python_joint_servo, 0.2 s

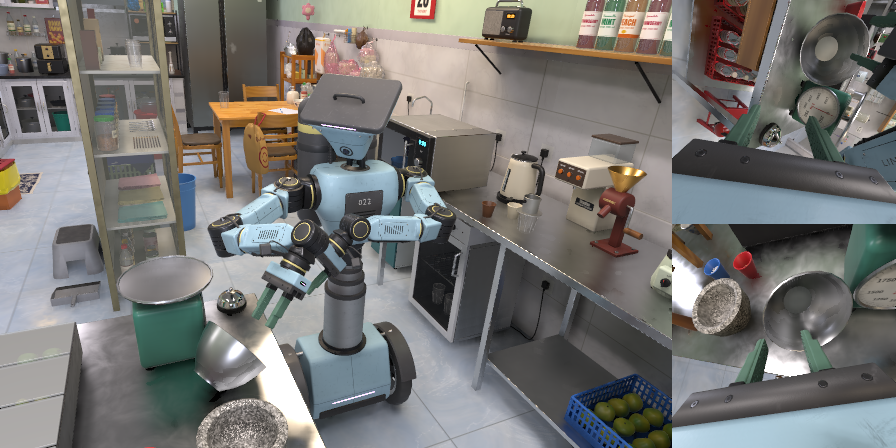R joints 83 52 -67 90 -141 109 -84, 551 -459 156, 31 -62 -72, -94 -31 -14, 47. L joints 85 -12 -81 79 -110 47 -74, 389 -314 127, 16 -78 -61, 12 -59 80, 64. Torso joints 136. Camera 1404 -670 780, -84 37 -41, 38 92 4
right.servo_j([1.448, 0.903, -1.167, 1.565, -2.458, 1.909, -1.467])
right.gripper.move(0.047)
left.servo_j([1.481, -0.210, -1.417, 1.381, -1.912, 0.826, -1.299])
left.gripper.move(0.064)
torso.move(0.136)

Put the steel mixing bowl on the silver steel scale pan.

right.servo_j([1.521, 0.784, -1.369, 1.403, -2.556, 1.882, -1.355])
left.servo_j([1.479, -0.211, -1.418, 1.381, -1.912, 0.825, -1.299])
